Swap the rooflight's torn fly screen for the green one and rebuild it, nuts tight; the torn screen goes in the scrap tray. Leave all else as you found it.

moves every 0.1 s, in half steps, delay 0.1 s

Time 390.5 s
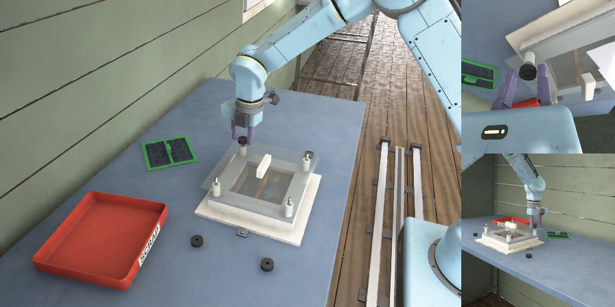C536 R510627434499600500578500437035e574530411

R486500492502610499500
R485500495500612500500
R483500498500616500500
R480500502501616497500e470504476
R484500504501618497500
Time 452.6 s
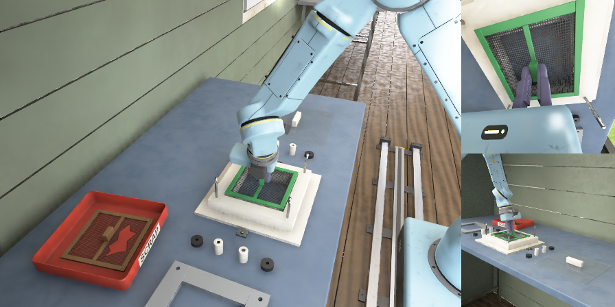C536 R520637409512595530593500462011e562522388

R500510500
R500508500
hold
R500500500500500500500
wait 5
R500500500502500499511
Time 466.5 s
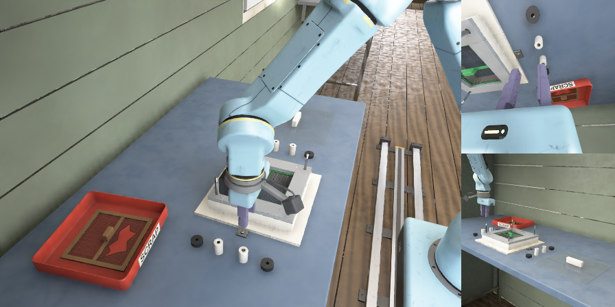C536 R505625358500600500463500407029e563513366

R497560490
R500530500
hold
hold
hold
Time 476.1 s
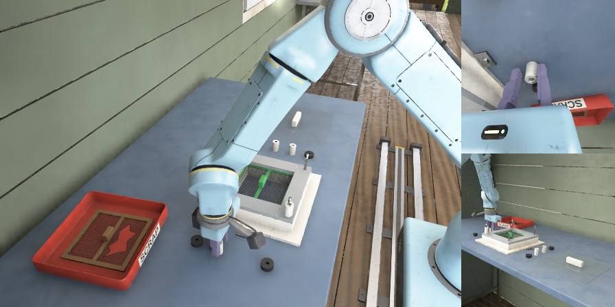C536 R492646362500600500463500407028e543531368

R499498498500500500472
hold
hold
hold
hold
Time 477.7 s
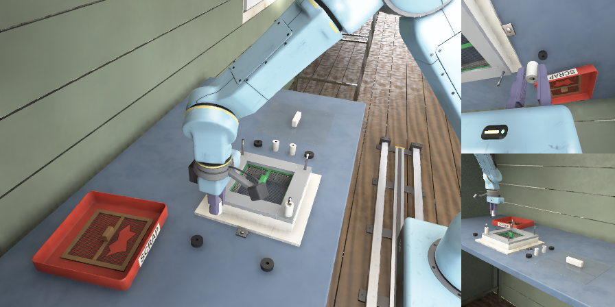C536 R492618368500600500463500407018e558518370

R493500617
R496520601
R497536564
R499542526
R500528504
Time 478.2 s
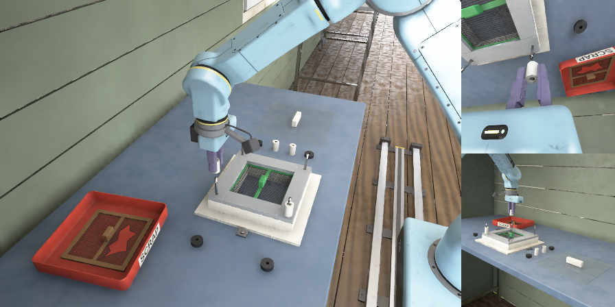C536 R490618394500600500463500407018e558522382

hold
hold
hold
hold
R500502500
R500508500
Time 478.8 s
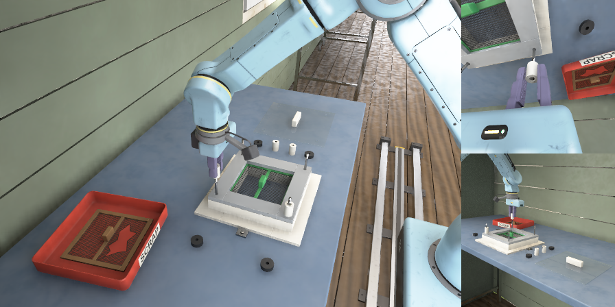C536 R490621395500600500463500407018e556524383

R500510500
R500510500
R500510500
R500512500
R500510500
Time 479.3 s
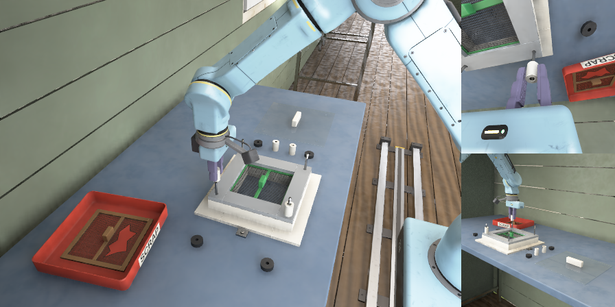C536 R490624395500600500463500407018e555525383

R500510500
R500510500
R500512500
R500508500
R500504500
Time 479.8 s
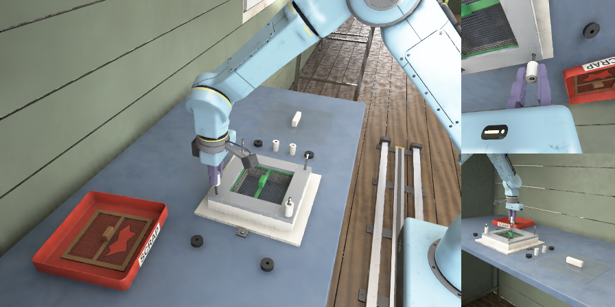C536 R490627395500600500463500407018e554526384

hold
hold
R500524500
R500546500
R500540500
R499518498
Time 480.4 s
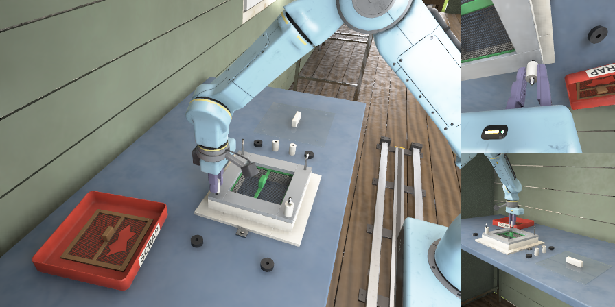C536 R490634395500600500463500407018e552528385

R499506498
hold
hold
R501500502500500500510
hold
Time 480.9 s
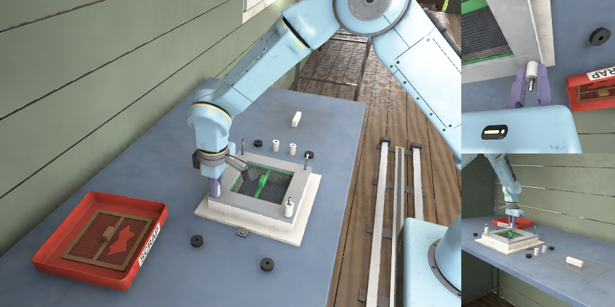C536 R490635395500600500463500407018e551530385

R500500500
hold
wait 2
R498480497
R496458493
R499434494
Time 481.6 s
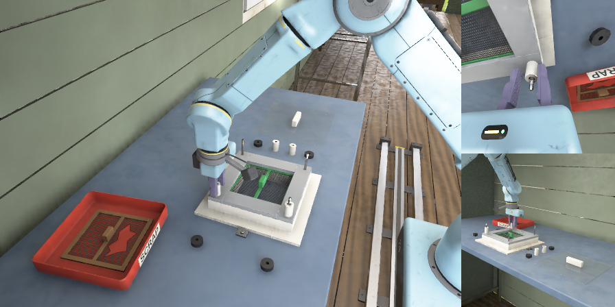C536 R490633395500600500463500407028e551529385

R503420501
R518422524
R537442553
R556470583e550480536
R571490605
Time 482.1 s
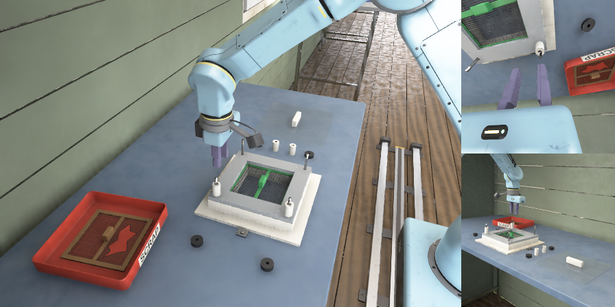C536 R494615399500600500463500407028e561520383

R578498612
R577500611
R578500612
R579504614
R576516609
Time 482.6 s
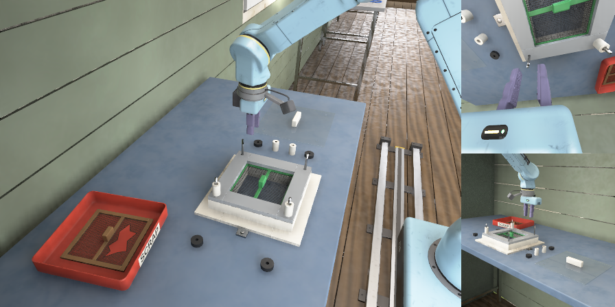C536 R513614429500600500463500407028e574519396

R572534602
R556568583500500500500
R539594556
R519588529
R508564509
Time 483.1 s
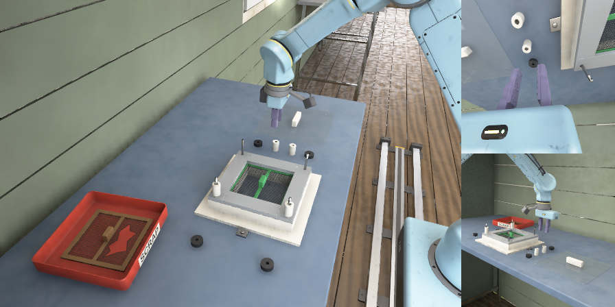C536 R530627454500600500463500407028e579527411

R500532500
hold
hold
hold
R500500500
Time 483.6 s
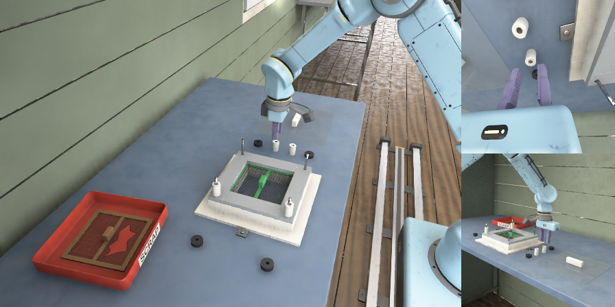C536 R531636455500600500463500407028e577531414

R500508500
R500522500
R500534500
R500542500e495524519
R501538502
R503528505
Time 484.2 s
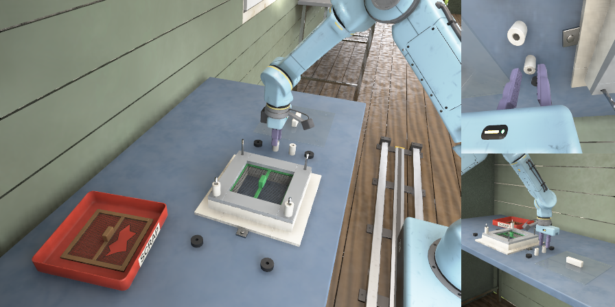C536 R531643455500600500463500407028e575535417

R503514505
hold
hold
R500500500500500500472
hold
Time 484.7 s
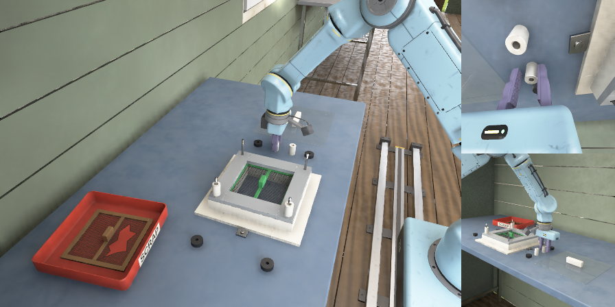C536 R531646456500600500463500407028e575537419

hold
hold
hold
hold
hold
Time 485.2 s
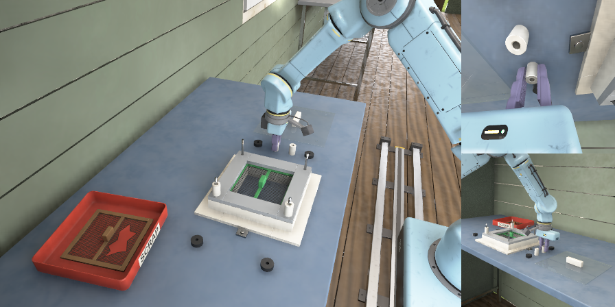C536 R531646456500600500463500407018e575537419

hold
R500478500
R500452500
R500416500
R495392496
R478384482
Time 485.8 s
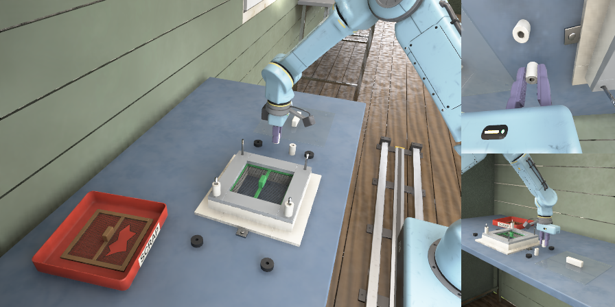C536 R531637456500600500463500407018e578532415

R457396465
R428430442
R414468425
R411502424
R424520435
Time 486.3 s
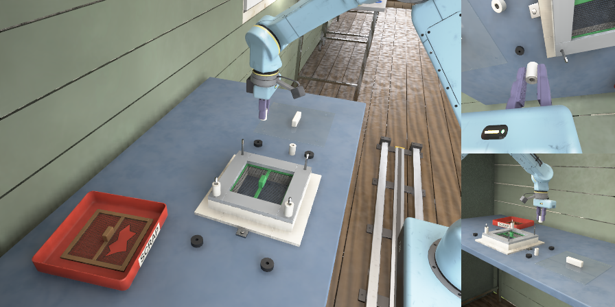C536 R517614444500600500463500407018e575522402

R452536460
R479542484
R497530499
hold
hold
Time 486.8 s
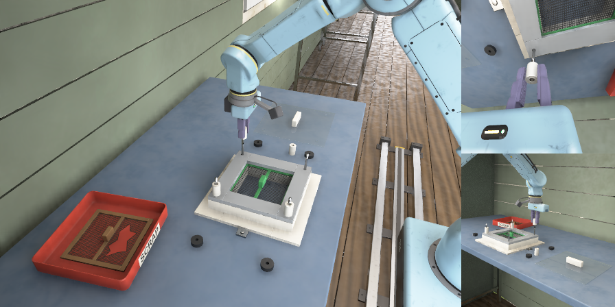C536 R506622434500600500463500407018e566527401

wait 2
R500502500
R500506500
R500510500
R500510500
R500510500
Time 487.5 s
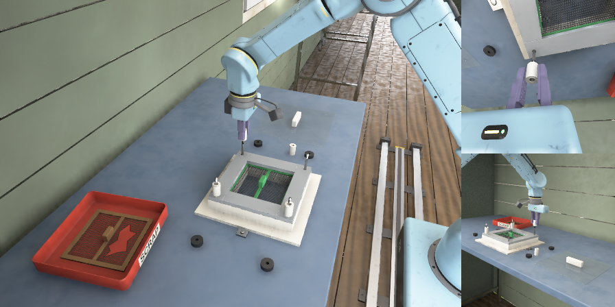C536 R506623434500600500463500407018e566527401

R500512500
R500512500
R500510500
R502510499
R500510500
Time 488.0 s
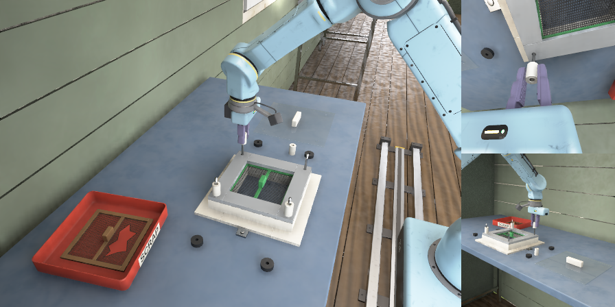C536 R506626434500600500463500407018e565528402

R500508500
hold
hold
hold
R500524500
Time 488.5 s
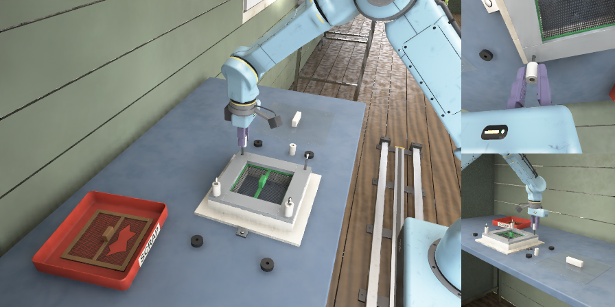C536 R506628434500600500463500407018e565529402

R500546500e490522519
R500542500
R500520500
R500506500
R500502500
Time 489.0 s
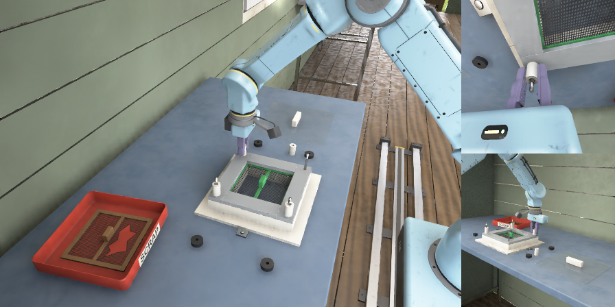C536 R506635434500600500463500407018e563532405

hold
hold
R500500500500500500510
hold
hold
hold
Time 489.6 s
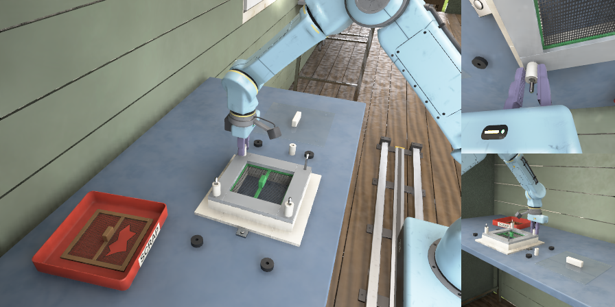C536 R506635434500600500463500407025e563533405

hold
hold
R498480497
R498456492
R498430492
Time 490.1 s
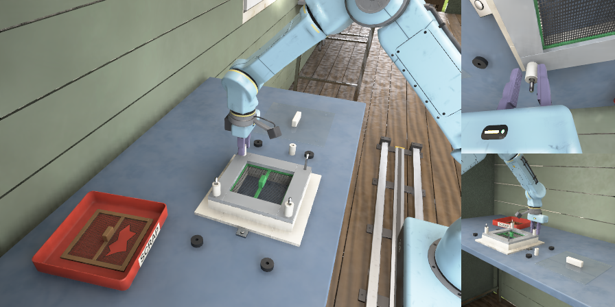C536 R506634434500600500463500407028e563532405

R503418501
R526424513
R555442524
R586468538
R606492548
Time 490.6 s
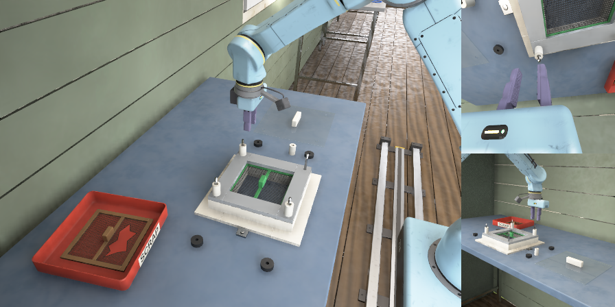C536 R512615436500600500463500407028e572522400

R614518550
R606538548
R581570537
R552594523
R527586510
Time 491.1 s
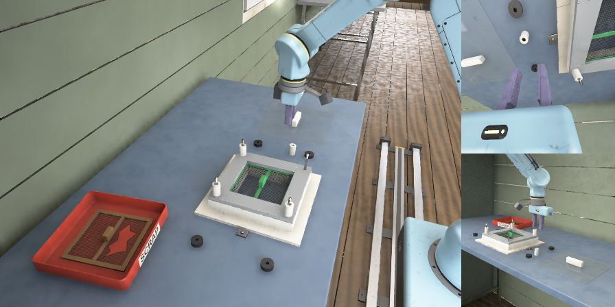C536 R539622449500600500463500407028e585520406

R511560503
R500530500
R498510501500500500500
R500500500
hold
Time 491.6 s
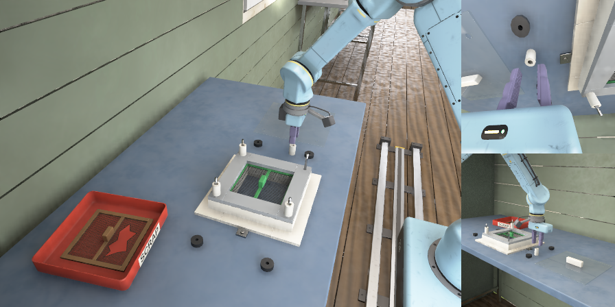C536 R542636450500600500463500407028e583526412

hold
R500512500
R500528500
R500540500
R500542500
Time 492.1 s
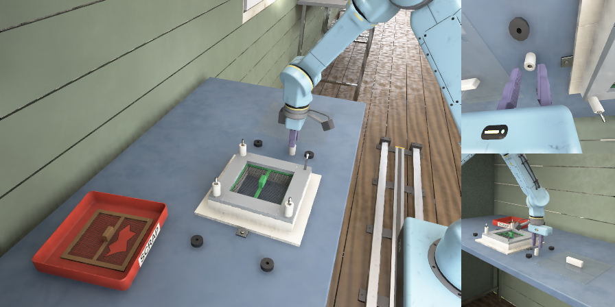C536 R542640450500600500463500407028e582527413

R502534503
R503522505
R503508505
hold
hold
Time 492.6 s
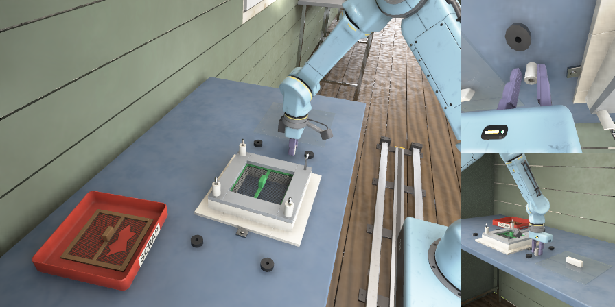C536 R543647451500600500463500407028e580531416

R500500500500500500472
hold
hold
hold
hold
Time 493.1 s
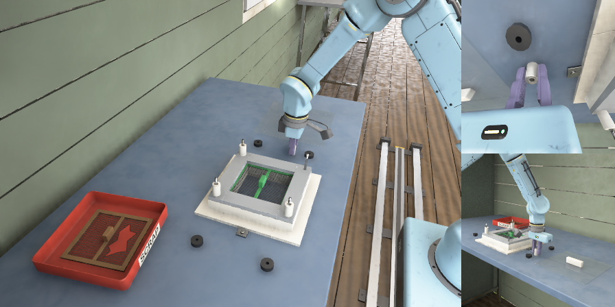C536 R543646451500600500463500407018e580531416

hold
hold
hold
R500478500
R500452500
R500416500e532458468
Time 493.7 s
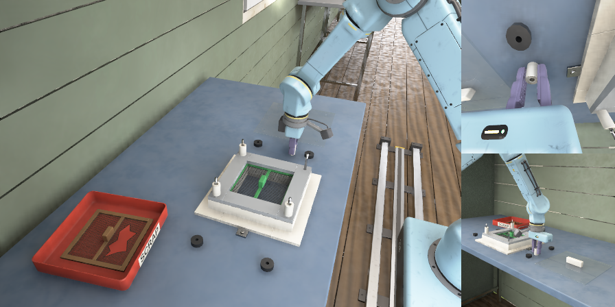C536 R543645451500600500463500407018e581530416

R500392496e539446455
R503384473
R502394443
R506430409
R509468387
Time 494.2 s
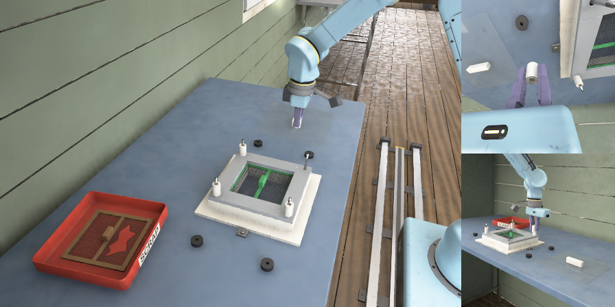C536 R543618445500600500463500407018e590515401

R507500383
R507520399
R505538435
R501542474
R500530496
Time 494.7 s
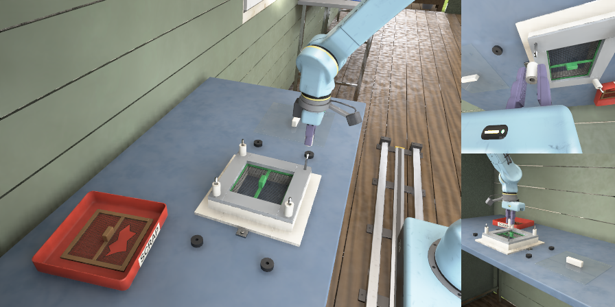C536 R546618419500600500463500407018e591507387

hold
hold
hold
hold
R501504502
R501508502
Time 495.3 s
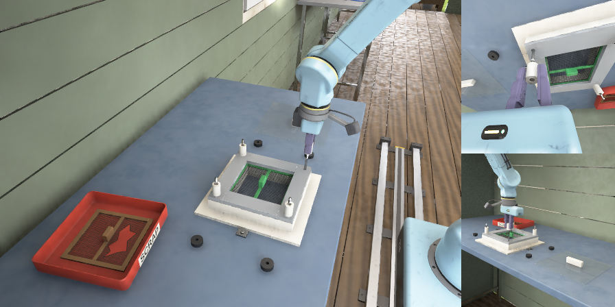C536 R546622418500600500463500407018e590509388

R500510500
R499510498
R500512500
R500512500
R500510500
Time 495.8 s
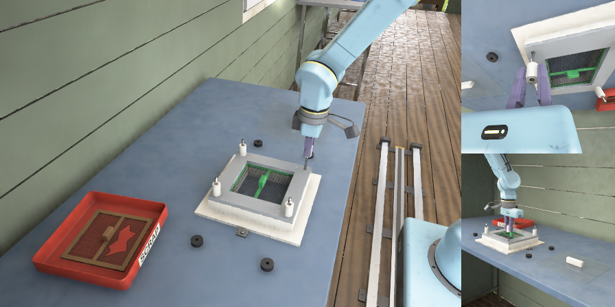C536 R546624418500600500463500407018e588510390

R500510500
R500510500
R500510500
hold
hold
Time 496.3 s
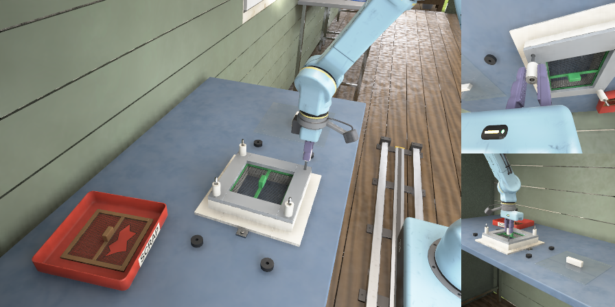C536 R546627418500600500463500407018e587511391

hold
R500524500
R500546500
R500540500
R502520499
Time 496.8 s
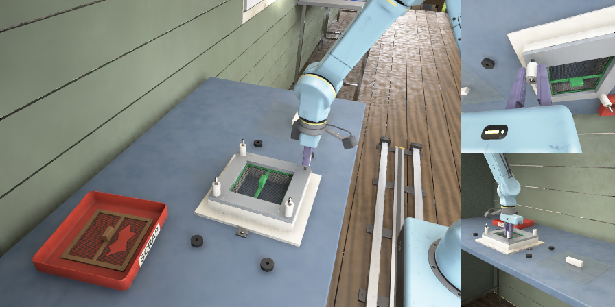C536 R546632418500600500463500407018e584513394

R500508500
hold
R500500500
hold
R500500500500500500510
hold
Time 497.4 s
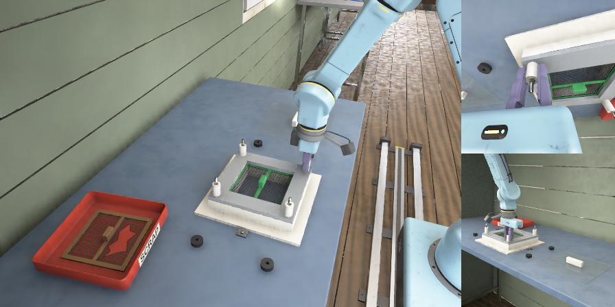C536 R546635418500600500463500407018e582515395

hold
hold
hold
hold
R498478497
R496456493
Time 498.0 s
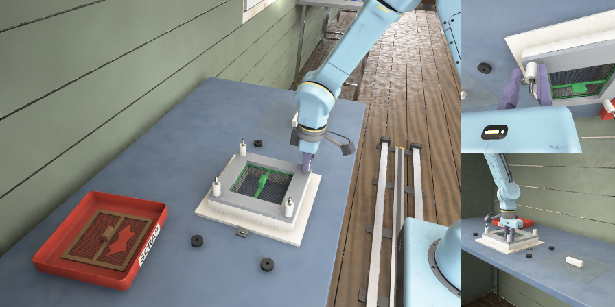C536 R546635418500600500463500407028e582515395

R499432494
R499420503500504500500
R501424527500516500500
R505440557500532500500
R507468593499550498500e508510530
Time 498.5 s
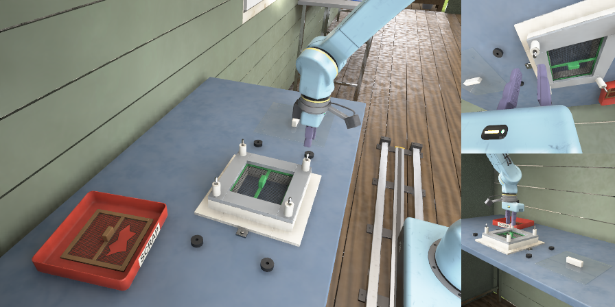C536 R545616421500600500455500411028e591507386

R509490617499564498500
R509502629500570500500
R510502628500572500500
R509502629500572500500
R509502629500570500500
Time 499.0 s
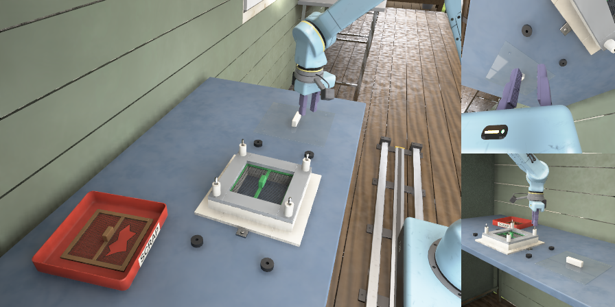C536 R548614453500600499412500453028e589514399

R509500629502572499500
R510504628502572499500
R508520624501568502500
R510542614501564502500
R506572588500548500500
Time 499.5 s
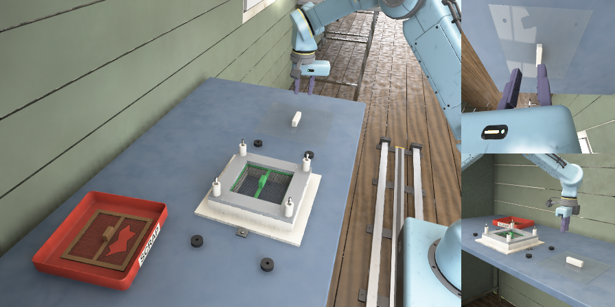C536 R550616487500600499402500518028e582531417

R502592556502530499500
R502584529502516499500
R499558507
R500530500
hold
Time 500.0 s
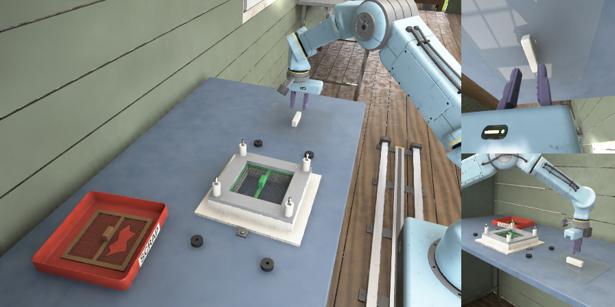C536 R550636498501600499407501538028e577549429

hold
R499500498
hold
hold
R500514500
R500528500
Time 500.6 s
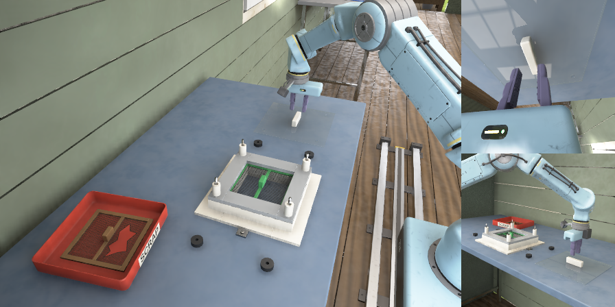C536 R550636498500600500407500537028e577550429

R500540500
R500542500e505520513
R503534498e508514509
R508522498
hold
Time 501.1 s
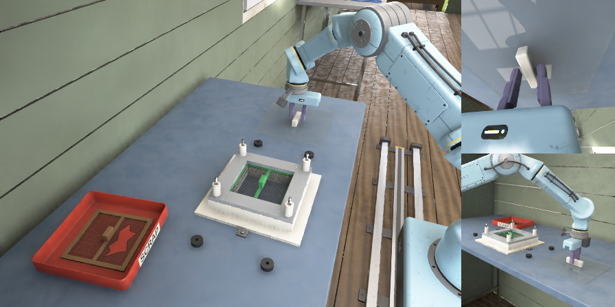C536 R550645498500600500407500537028e577554432

R502502499
hold
R500500500500500500472
hold
hold
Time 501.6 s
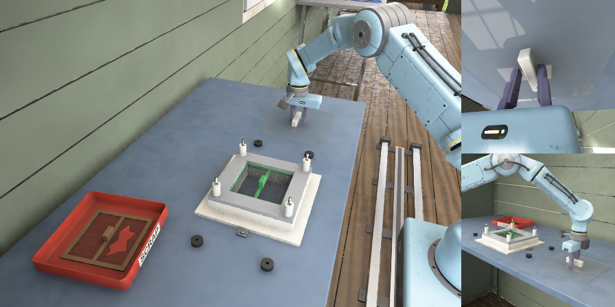C536 R551646498500600500407500537026e577554432

hold
hold
hold
hold
hold
R500476500
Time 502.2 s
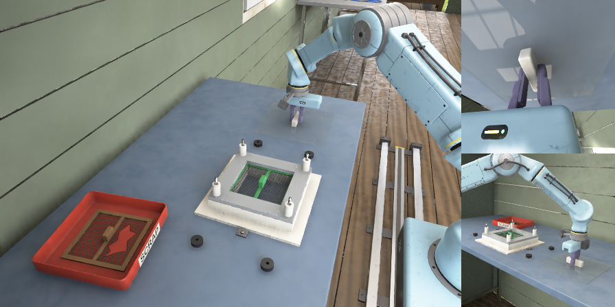C536 R551646498500600500407500537015e577554432

R500448500
R499410498
R495384491
R485380465
R475398436
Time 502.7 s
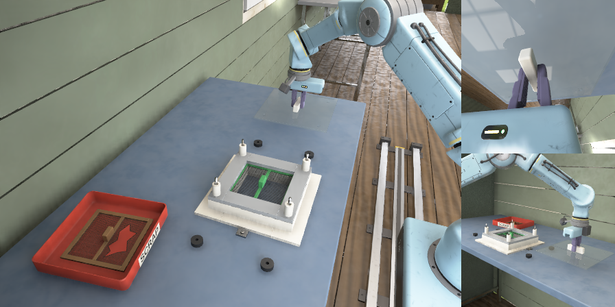C536 R551629497500600500407500537015e579545427

R460432405
R454466386
R448488376
R449494373
R449498375
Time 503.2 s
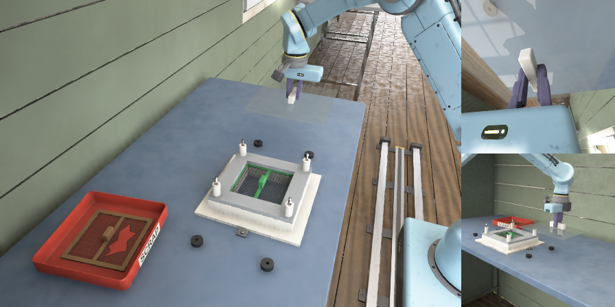C536 R541614471500600500407500537015e576526408

R450498376
R450498376e491466436
R450498376
R449498375
R450500379
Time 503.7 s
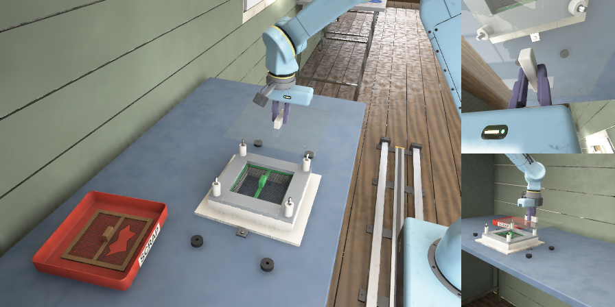C536 R527614437500600500407500538015e573515388

R456508389
R462520404
R474534439
R491540475
R501528497
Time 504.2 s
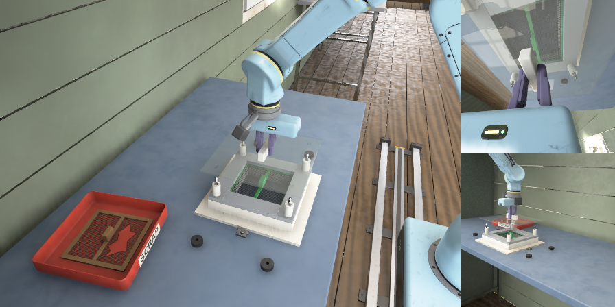C536 R517618410500600500407500537015e568513376

hold
R500498500
hold
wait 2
R500500500
R500504500
